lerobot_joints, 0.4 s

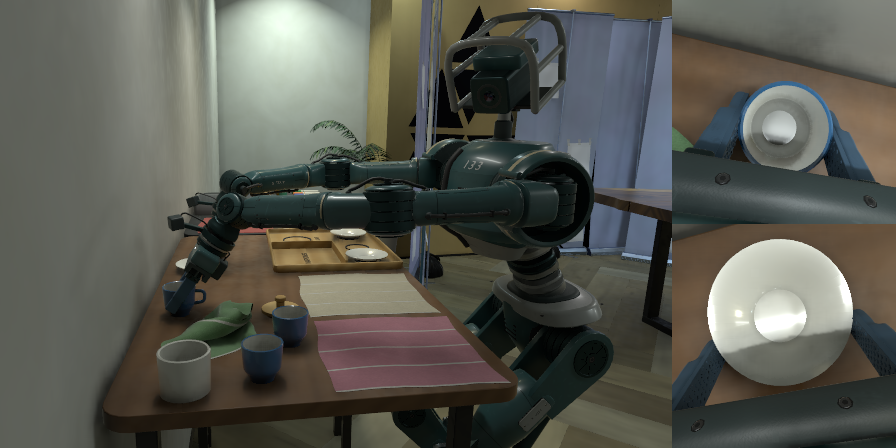R joints 88 21 -90 51 -102 71 -148, 687 -187 817, 34 0 -94, 0 -100 0, 108. L joints 89 9 -97 46 -110 58 -135, 729 100 830, 57 1 -82, 1 -100 0, 61. Torso joints 264. Base. Camera 599 1080 1185, -18 -96 -21, -98 18 2
{"right_j1.pos": 87.6, "right_j2.pos": 20.7, "right_j3.pos": -90.4, "right_j4.pos": 50.9, "right_j5.pos": -101.6, "right_j6.pos": 70.6, "right_j7.pos": -148.0, "right_grip.pos": 98, "left_j1.pos": 89.0, "left_j2.pos": 9.4, "left_j3.pos": -97.1, "left_j4.pos": 46.2, "left_j5.pos": -110.0, "left_j6.pos": 57.7, "left_j7.pos": -134.6, "left_grip.pos": 55, "t1.pos": 263.6, "forward.pos": 0.0, "left.pos": 0.0, "turn_left.pos": 0.0}

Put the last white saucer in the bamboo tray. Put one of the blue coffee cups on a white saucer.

{"right_j1.pos": 88.1, "right_j2.pos": 21.1, "right_j3.pos": -90.3, "right_j4.pos": 51.7, "right_j5.pos": -101.5, "right_j6.pos": 71.2, "right_j7.pos": -147.7, "right_grip.pos": 89, "left_j1.pos": 89.5, "left_j2.pos": 9.8, "left_j3.pos": -97.0, "left_j4.pos": 47.1, "left_j5.pos": -109.9, "left_j6.pos": 58.2, "left_j7.pos": -134.3, "left_grip.pos": 46, "t1.pos": 263.7, "forward.pos": -0.2, "left.pos": -0.3, "turn_left.pos": 0.0}
